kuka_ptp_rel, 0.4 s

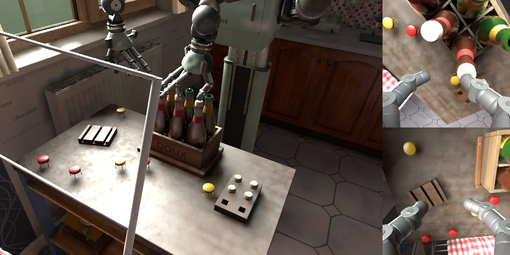R joints 129 52 -127 114 -74 20 56, 480 -297 271, 0 5 -100, -1 100 5, 45, tips 0 -32 145, 23 103 129, 0 31 146, -23 102 129. L joints 119 16 -112 101 -65 20 132, 525 21 281, 9 -9 -99, -72 68 -13, 38, tips 0 27 144, 23 -102 129, 0 -28 147, -23 -103 129. Torso joints 733. Base. Camera 1217 378 702, -73 -37 -57, -48 87 5

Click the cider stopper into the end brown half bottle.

R: PTP_REL {A1 0.18, A2 0.15, A3 0.08, A4 0.40, A5 -0.09, A6 -0.06, A7 0.24}
R: GRIP(45.9)
L: PTP_REL {A1 1.44, A2 0.42, A3 0.67, A4 0.11, A5 -1.10, A6 1.62, A7 -1.18}
L: GRIP(45.6)
L: SET_thumb({thumb_x 0.0, thumb_y 2.2, thumb_z 0.4})
